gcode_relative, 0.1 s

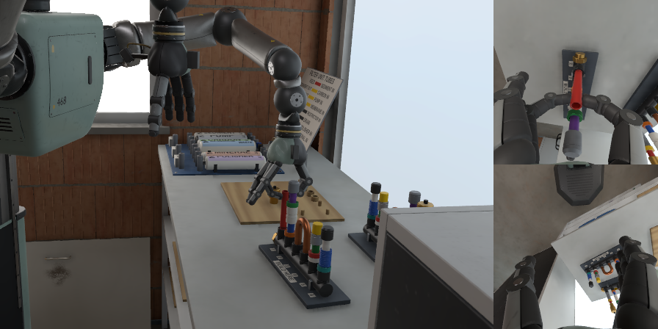R 361 -66 360, 0 0 -100, 0 100 0, 126, tips 0 -75 145, 23 74 147, 0 74 147, -23 74 147. L 561 192 140, 2 -15 -99, 88 48 -5, 11, tips 0 16 129, 23 -78 145, 0 -13 131, -23 -89 140. Base. Camera 711 -1074 573, -18 95 -27, 98 20 4

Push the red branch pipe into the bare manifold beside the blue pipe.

T2 G91 G1 X0.0 Y0.0 Z0.0 A0.0 B0.0 C0.0 S15.7
T2 M100 (thumb) 0.0 2.4 -0.2
T2 M100 (middle) 0.0 -2.8 -0.3
